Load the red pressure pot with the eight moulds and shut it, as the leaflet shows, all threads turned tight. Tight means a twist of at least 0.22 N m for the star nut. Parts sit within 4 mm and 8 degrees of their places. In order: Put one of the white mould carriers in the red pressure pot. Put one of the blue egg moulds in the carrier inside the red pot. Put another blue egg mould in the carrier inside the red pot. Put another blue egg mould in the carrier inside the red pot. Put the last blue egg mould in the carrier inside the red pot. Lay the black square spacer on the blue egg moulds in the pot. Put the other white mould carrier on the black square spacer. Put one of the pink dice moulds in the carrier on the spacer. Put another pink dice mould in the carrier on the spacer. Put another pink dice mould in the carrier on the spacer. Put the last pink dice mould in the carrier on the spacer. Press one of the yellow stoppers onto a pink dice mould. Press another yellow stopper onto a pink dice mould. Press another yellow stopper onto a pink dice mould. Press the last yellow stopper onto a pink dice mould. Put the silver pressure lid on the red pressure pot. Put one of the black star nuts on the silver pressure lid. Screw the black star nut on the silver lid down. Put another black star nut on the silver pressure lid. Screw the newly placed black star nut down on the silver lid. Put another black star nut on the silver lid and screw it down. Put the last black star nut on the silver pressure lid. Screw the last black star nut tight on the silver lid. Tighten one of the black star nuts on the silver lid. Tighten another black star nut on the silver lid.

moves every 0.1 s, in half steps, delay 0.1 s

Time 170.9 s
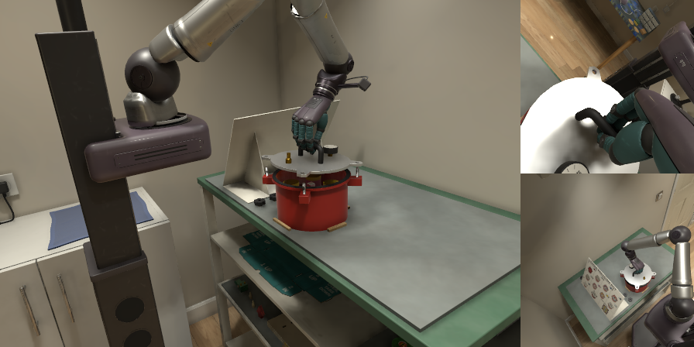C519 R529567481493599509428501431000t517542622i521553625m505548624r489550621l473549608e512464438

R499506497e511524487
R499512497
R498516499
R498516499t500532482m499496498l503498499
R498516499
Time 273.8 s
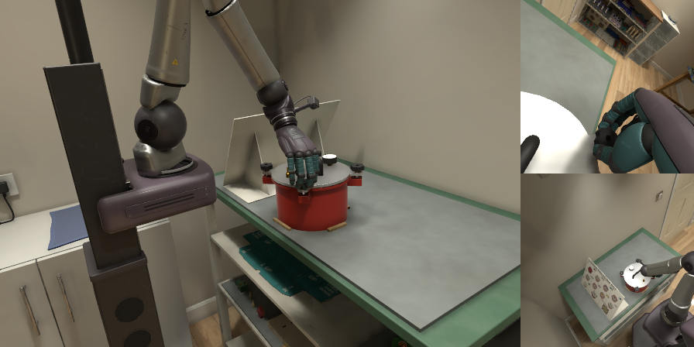C519 R520579452501600500536499407020t515527624i522559625m504564626r487555622l472557609e469455443

R494500498502586501500
R496500499500574500500
R496500501500550500500
Rt506542480m500480491
hold
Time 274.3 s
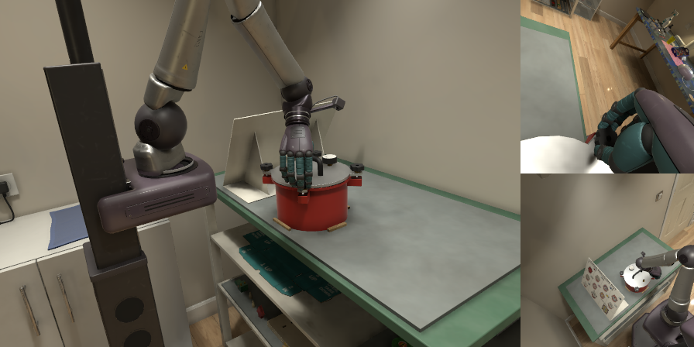C519 R520579451500600499483499401020t513527624i522559625m505564626r487554622l473556609e479460442

hold
hold
R497500501502498501500t504536486i498480492m502484493
R498498499502496501500t501514497i499492498m501493498
Rt500499500i500501500m500501500r500501500l500501500
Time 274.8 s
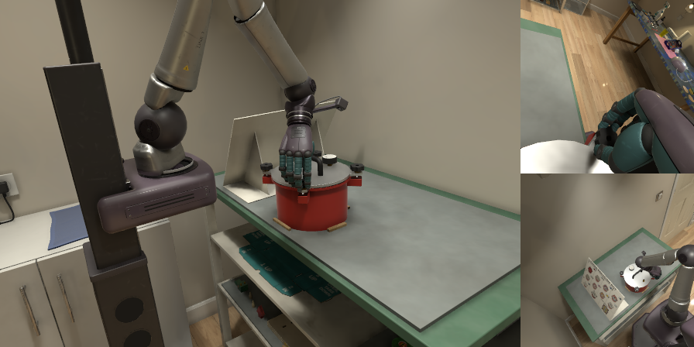C519 R520579451500600499479499402020t514527624i521559626m503564626r487554622l473556609e480461442

Rt500497500i501503500m499503500r500503500l500503500
Rt500496499i500505499m500505499r500505500l500506500
R497500501503492499500t500488499i500517499m500512499r498526501l500520500
R500500500503462499500i500520499m501512499r500522500l500519501
R500498500501426498500t500495500i499516499m501507499r501514499l501513500
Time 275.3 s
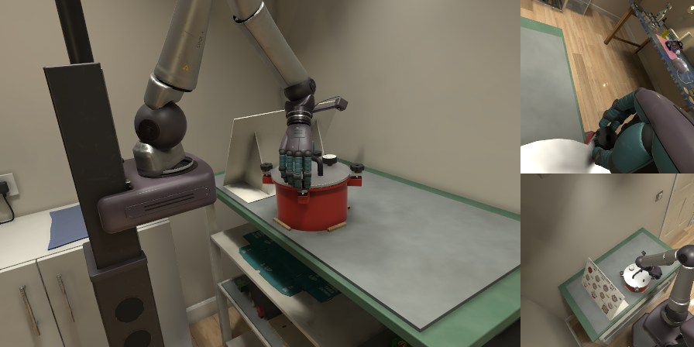C519 R520579451499600500481499402034t515520624i522567625m503571626r487563622l472565609e479460441

R500498500501396498500t500500501i499503500r501503499l500506499
R499498502500380500500t500502501i499497501
R499498504500374500500i500496501l500502500
R499498504500374500500
R497498503501374498500
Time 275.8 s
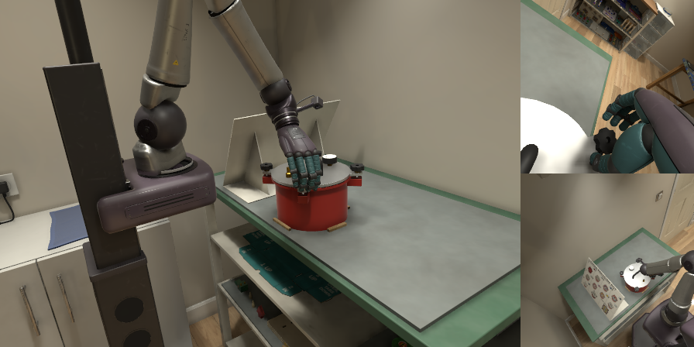C519 R521579451500600500552500414047t515516624i521578626m504578625r487577622l472580609e463453443

R495498503499376497500
R493500502500392500500
R491502501499410502500e454494493
R492502499499424502500e471500473
R494500498500432500500t500501500e482504454
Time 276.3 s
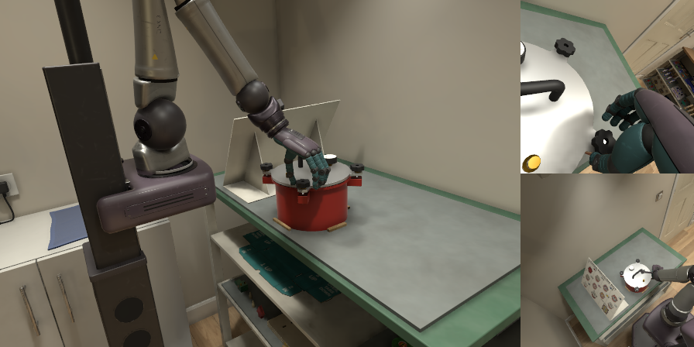C519 R520578452500600500595500469047t515516625i521578626m504578625r487578622l473580609e451451444

R494500498500434500500
R496500499500434500500
R498500499500434500500
R499498497500442500500
R501498496501462498500
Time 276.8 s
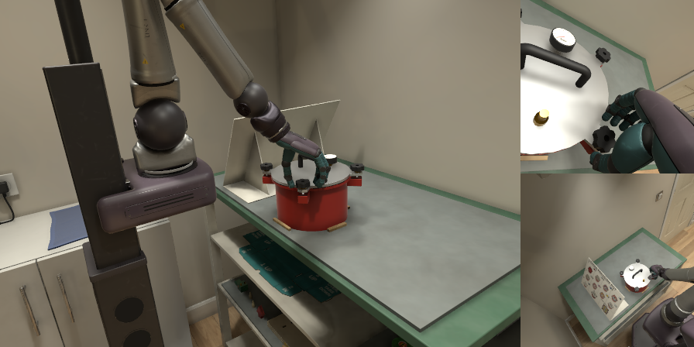C519 R519579452499600500599501515046t515516625i521578626m504578625r487578622l473580609e448453431

hold
hold
R500498500500498500500
hold
hold
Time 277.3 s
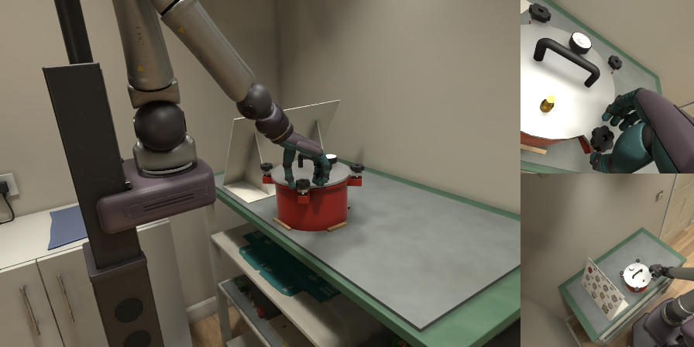C519 R520579452500600500595500531046t515516625i521578626m504578625r487578622l473580609e447455421

R497502501500502500500t500504500i500496500m500497500r500496500l500497500
R496502501t500505500i500495500m500496501r500495500l500496500
R496502501500504500500t500505500i500494500m500496501r500495500l500496500
R498500499500506500500t500499500i500494500m500495500r500495500l500496500
R498500499500508500500t500499500i500494500m500494500r500495500l500496500
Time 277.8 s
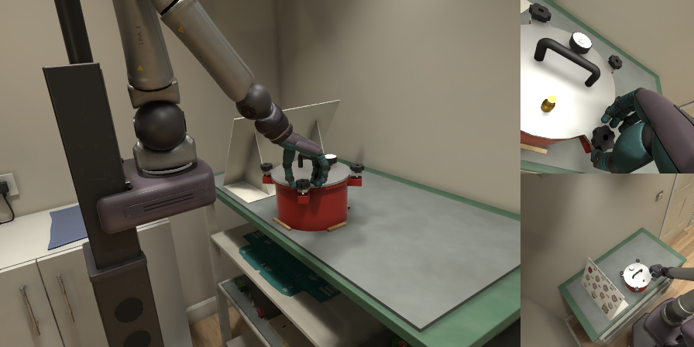C519 R519579452500600500595500530038t515520625i521572626m504574626r487572622l473576609e447455422

R500500500500512500500i500494500m500494500r500495500l500496500
R499502502500524500500i500494500m500494500r500495500l500495500
R499502502500536500500i500499500m500494500r500495500l500495500
R500500500500548500500m500494500r500495500l500495500
R501498498500554500500t500506499i500495499m500498499r500494500l500492500
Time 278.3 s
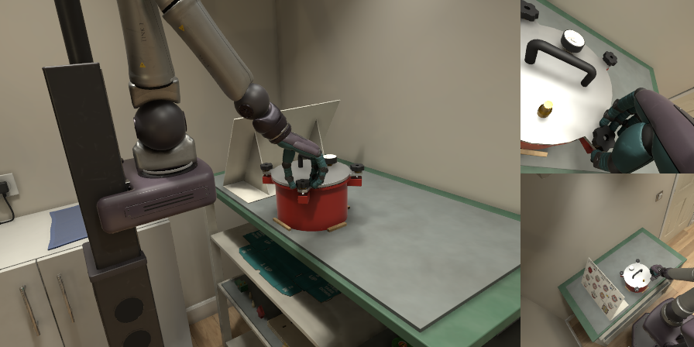C519 R519579452500600500598500519032t515519625i521566626m504566626r487565622l472569609e448453428

R501498498500558500500t501520496i499488497m500495498
R499496497501562498500t503535488i499481493m500491495
R499496497499566497500t506544481i499476490m501486494e509498537
R501496496498572499500i499476490
R501498496499578502500t508543480i497474489m501484493r500497500l500497500
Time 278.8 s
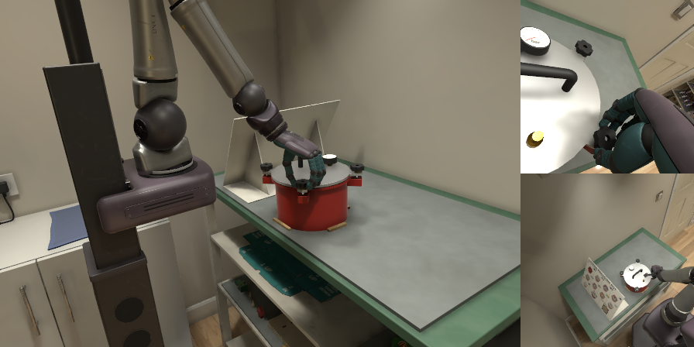C519 R519579452501600501598499479025t513524624i523563625m504565626r487559622l472561609e450451444

R501498498499584502500m500483493
R501498498499586502500t510543480l500498500
R501498498499586502500
R501498498499586502500t512543480
R501498498500588500500
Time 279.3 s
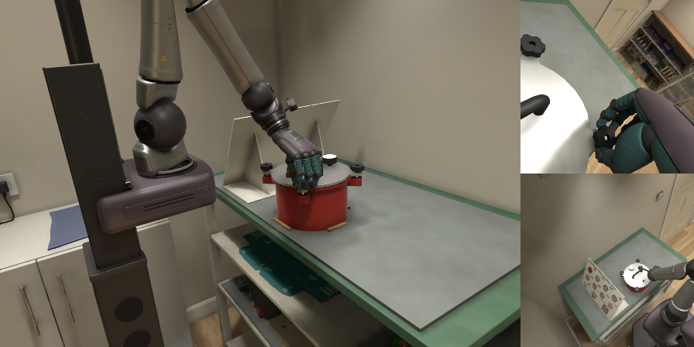C519 R519579452500600500572500430024t511525624i526562625m504565626r487556622l472558609e459452443

R500498500500588500500
R500498500500588500500t513543480i494474489
R500498500502588501500e566528491
R500498500502588501500
R500498500502588501500e561530480
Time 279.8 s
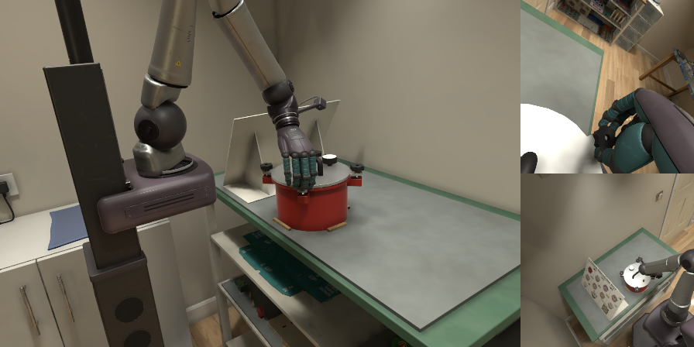C519 R519579451500600500520500402025t513525624i521564626m503565626r487556622l472558609e472457443

R500498500500572500500
hold
hold
hold
R502498501503504499500
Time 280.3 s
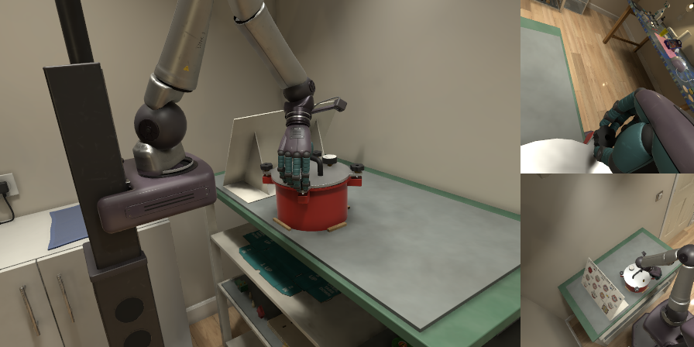C519 R519579451500600499478499402025t514525624i520565626m503565626r487556622l472558609e481461441

hold
Rt508531489i500478492m501488496
Rt502510498i500493498m500496499
R502498501503498499500t500499500i499501500m500501500r500501500l500501500
Rt500497500i499503500m500503500r500504500l500504500
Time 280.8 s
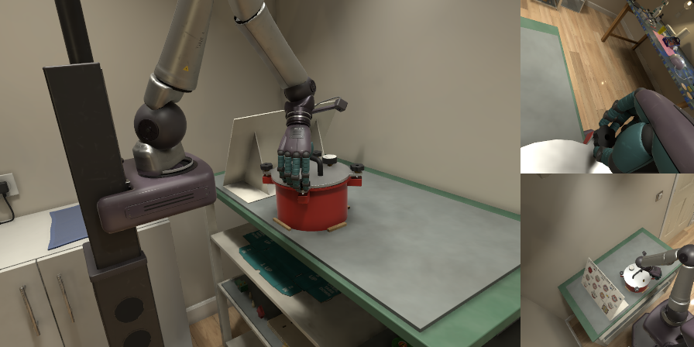C519 R519579451500600499477499403026t514524624i521566626m502566626r487556622l472558609e481461441

Rt500495499i499506499m501505499r500507500l500507500
R501500498500500500500t501488500i500514499m501513499r500516500l499516501
R501500498500492500500t501492500i500512498m501513498l500513501
R499500497500460500500t501497500i501505499m501506499r500512500l501511500
R498498499500422500500t501501501m501499500r500507500l501507499
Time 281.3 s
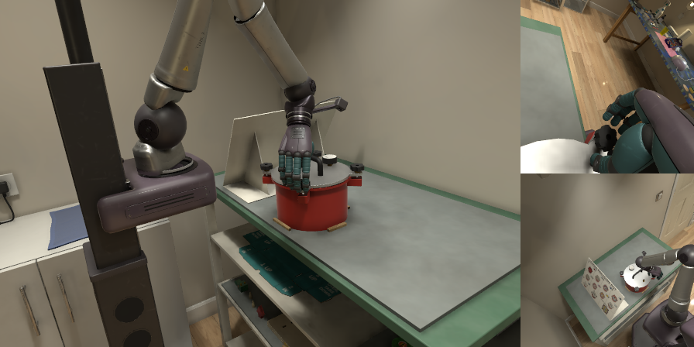C519 R520579451500600500480500402051t514514624i520580625m503580625r487572622l472574610e480461440

R497498501500394500500t500502501i500498501
R497498503500380500500
R497498503500376500500t500501500i500499500m500499500
R499498502500374500500
R497498501499374497500
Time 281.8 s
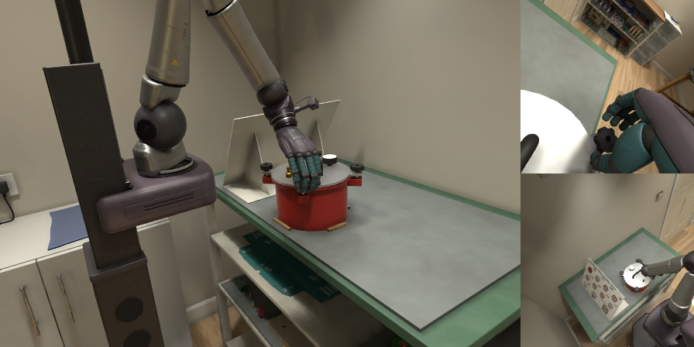C519 R520579452500600500551500414046t515516625i521578625m504578625r487578622l472580609e468455441

R496500501499378497500
R493500502500396500500e428486508
R491500501499414502500
R493500502499428502500
R496500501500432500500
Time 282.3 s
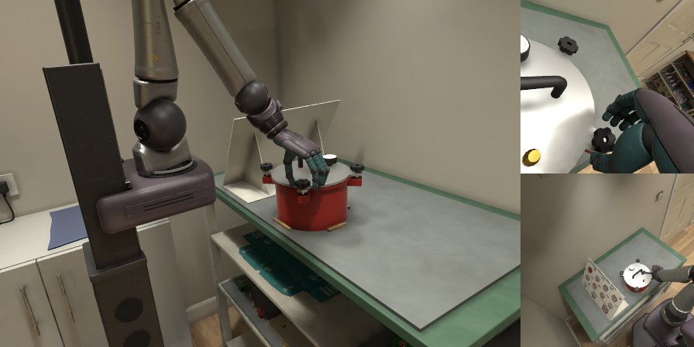C519 R520579452500600500597500476046t515516625i521577625m504577625r487578622l472580609e450451443

R496502501502434501500
R494502498501436503500
R496500499499436502500
R499498497500442500500
R499498496501460498500
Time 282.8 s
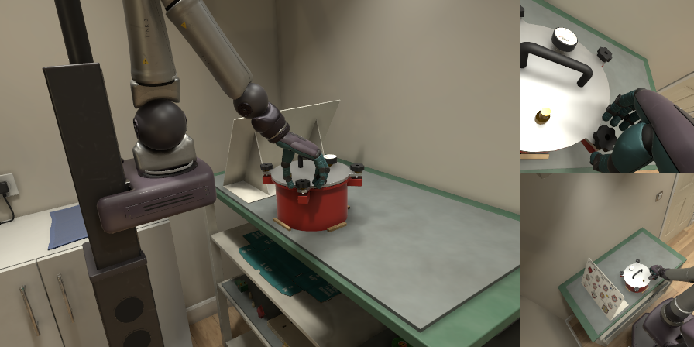C519 R519579452499600500599501516046t515516625i521577625m504577625r487578622l472580609e448452434

R501498496
R501498498
hold
hold
R500500500500520500500t500504500i500497500m500496500r500496500l500498500
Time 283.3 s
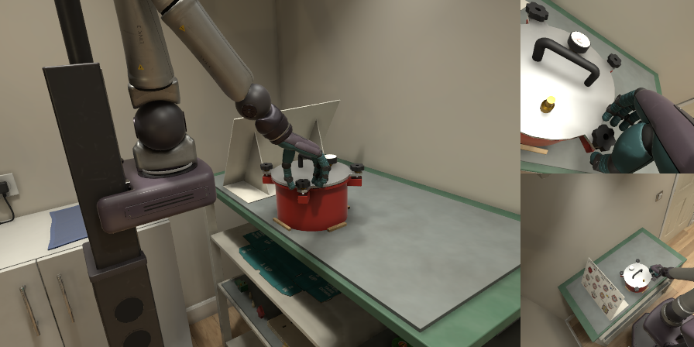C519 R519579452500600500596500529046t515516625i521577625m504577625r487578622l472580609e447455423

R500500500500538500500t500505500i500496500m500495500r500495500l500496500
R501500503498554499500t500505500i500496500m500495500r500495500e513476606
R504498501498560499500t500505500i500496500m500495500r500495500l500496500
R503498499498558499500t501500500i500496500m500495500r500495500l500496500
R501496498498542499500t502500500i500496500m500495500r500495500l500496500
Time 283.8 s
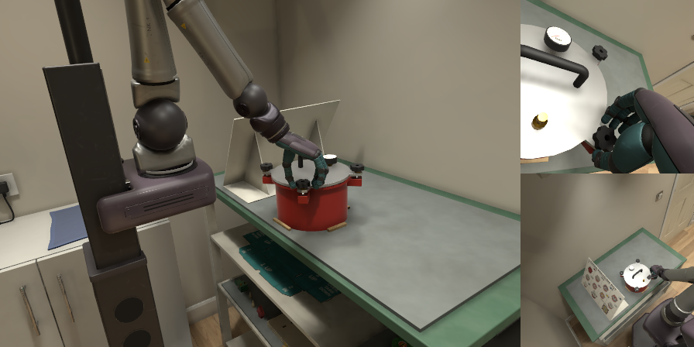C519 R519579452499600500600501501037t513520625i521572625m504570625r487571622l472575609e449452436

R501498498500526500500i500496500m500495500r500495500l500496500
R499498497500516500500i500496500m500495500r500495500l500495500
R499500497500516500500i500496500m500498500r500495500l500495500
R501500498501526498500i500496500m500500499r500495500l500495500
R501500498500540500500i500496500r500495500l500494500
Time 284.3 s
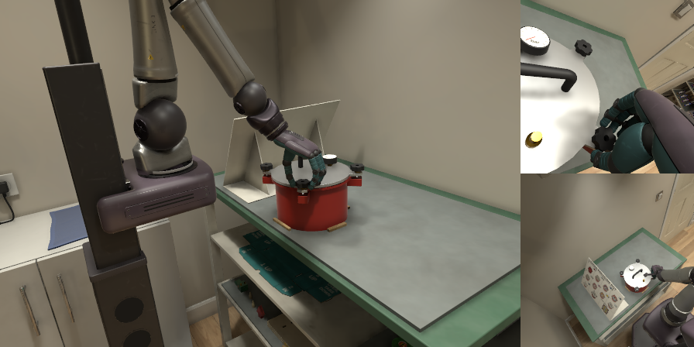C519 R520579452500600500598500482032t515519625i521566625m504565626r487563622l472568610e449451444

R501500498500558500500i500496500m500501500r500495500l500494500
R501500498500572500500t500505499i500501500r501500500l500497500e538506494
R499500497500582500500t501521496i500494498m500496499r500501500
R497500497499584502500t502530492i499488496m500493498r500502500
R497500497499586502500t503531490i499485494m500492497
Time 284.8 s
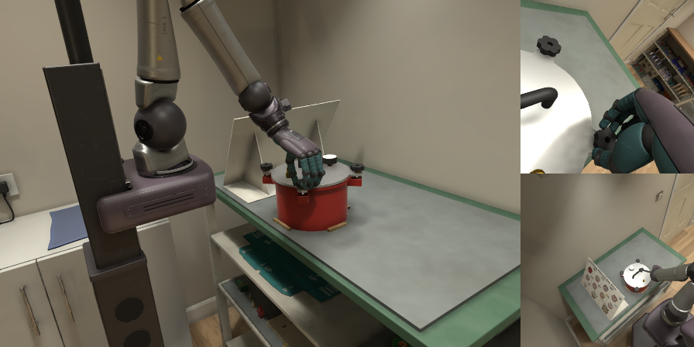C519 R520579452501600500582500443026t514523624i521563625m504565625r488560622l472562610e454451444

R497500495499588502500t506533488i499482493m500491496
R496500494499588502500t510537485i499481492m501489495
R496500494499584502500t513540483i498480492m501486495
R496500494500570500500t515541481i498479491m500485494
R494500494500554500500t517541482m499484494
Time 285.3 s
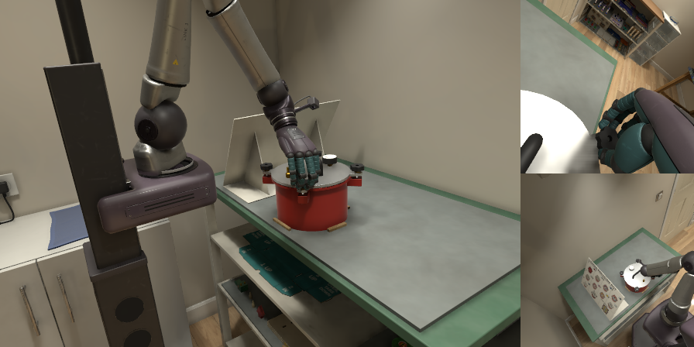C519 R520579452500600500534500406024t506526623i522562625m505568625r488560622l472562610e470456443

R496498499500482500500
R500498500t519540481i496479490m500483493
hold
Ri494477490
hold
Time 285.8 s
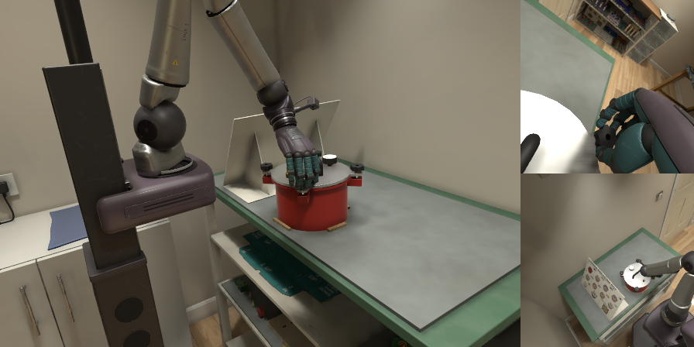C519 R520579452500600499541500409023t511527623i526561625m502567625r488560622l472562610e468455443

Rt509522494i498487496m502491497
R499498497500500500500t501501500i508496499m501500500
Rt501499500i508499499m500502500r500502500l500502500
R500496500t500497500i502503500m499504500r500505500l500505500
R500484500500494500500t502492499i501512500m500510499r500511500l499514500
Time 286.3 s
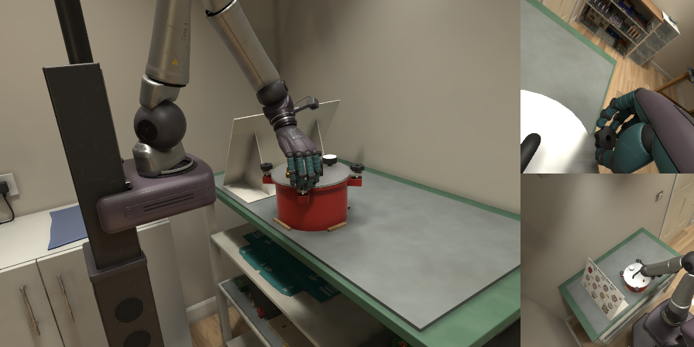C519 R520579452500600499542499409027t510523624i527563624m503569626r488561622l472563610e468455443

R499466497500484500500t504487500i499515501m501512500r500516500l500513500
R504454501500470500500t504491500i497511500m501507500r500514500l500514499
R513448506502454501500t502497501i496506500m501502500l501508499
R525454513502442501500t501501501i496502500
R538462519500432500500
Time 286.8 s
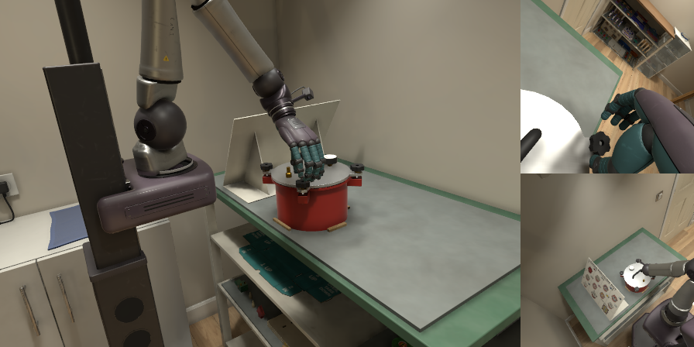C519 R521572453500600500557500418052t514513624i523579625m504580625r487579622l472582609e458452445

R549470525501426498500
R556478529501420498500t500501500
R561484531501418498500
R565490534500418500500
R568494535500418500500
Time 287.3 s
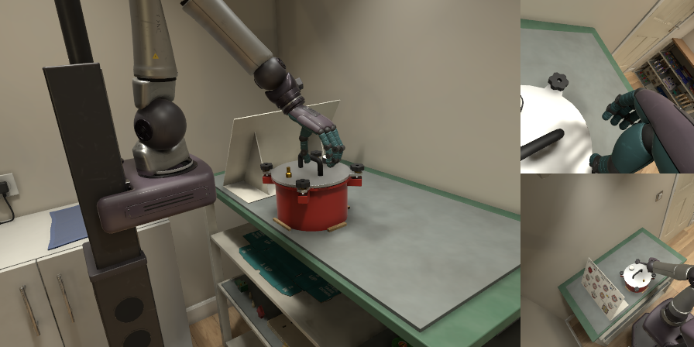C519 R532567458500600500591500458050t515514624i521579625m504580625r487580622l472582609e449450446

R570498538500418500500
R571502539501420498500e565522427
R571508540501422498500
R571512540501426498500
R568516542501430498500
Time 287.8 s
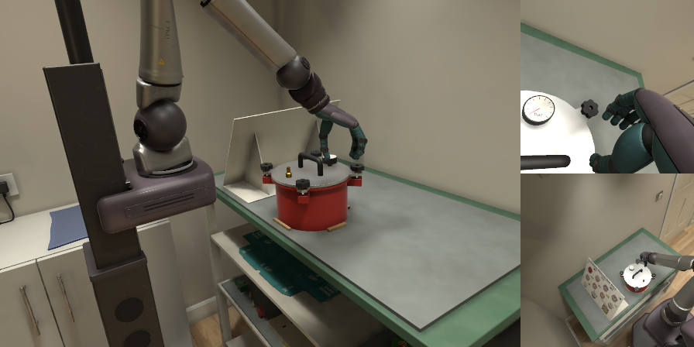C519 R546568466499600499599501512050t515514624i521579625m504580625r487580622l472582609e459454436

R563520538501438498500
R554526535501448498500
R540532526501462498500
R522540516501476498500
R508540507
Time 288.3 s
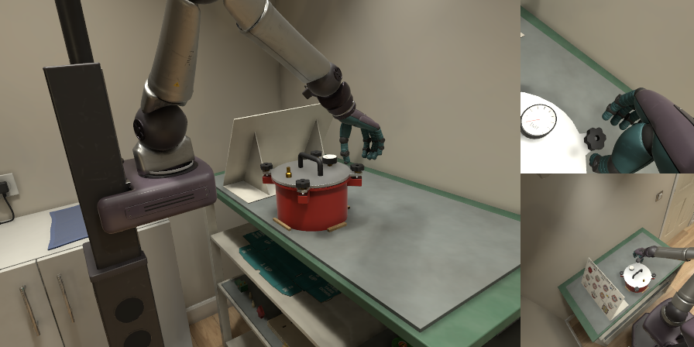C519 R557573473500600499588501548050t515514624i521579625m504580625r487580622l472582609e477469412

R499536502e522506511
R497524501e513498517
Re506496513
hold
hold
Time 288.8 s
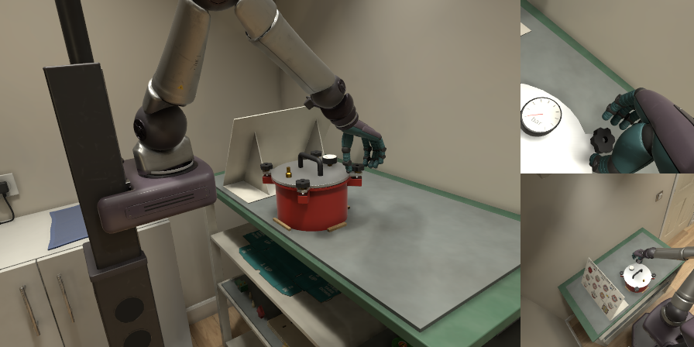C519 R558579474500600500586500551050t515514624i521579625m504580625r487580622l472582609e482472412

hold
hold
hold
R496500501
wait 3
R497498497500502500500t500505500i500495500m500495500r500495500l500493500
R496498494
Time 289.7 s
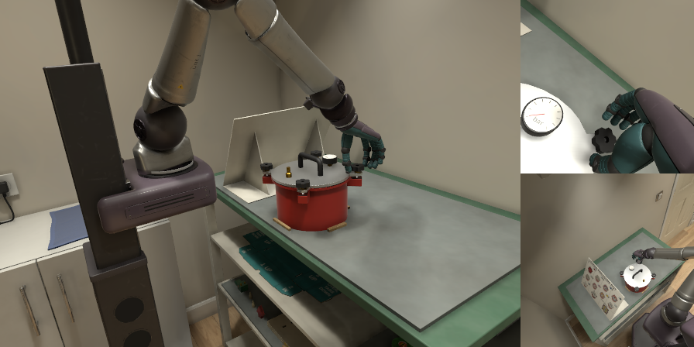C519 R558579474500600500586500551050t515514624i521579625m504579625r487579622l472582609e483472413

R496498494500504500500t500505500i500495500m500495500r500495500l500494500
R497498497500506500500t500504500i500495500m500495500r500495500l500494500
Rt500504500i500495500m500495500r500495500l500494500
R498498499500506500500t500504500i500495500m500495500r500495500l500494500
R498500499500508500500t500499500i500495500m500495500r500495500l500495500
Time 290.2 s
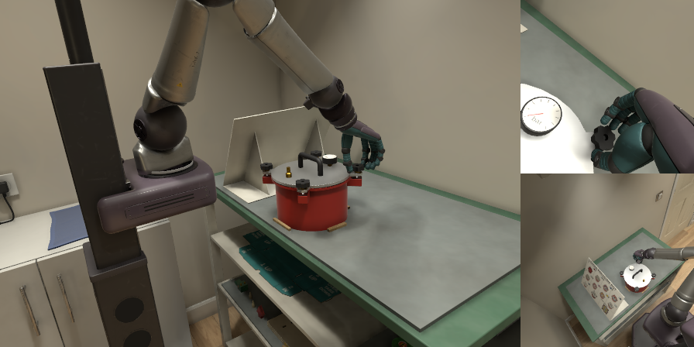C519 R557579473500600500588500548035t515520625i521570625m504571625r488571622l472570609e482471414

R497500501500512500500i500495500m500495500r500495500l500495500
R497500501500524500500i500498500m500495500r500495500l500495500
R498500499500536500500i500501500m500495500r500495500l500495500e487448620
R498498499500550500500m500495500r500494500l500495500
R498496499501558498500t501509499i499496499m500499499r500496500l500499500
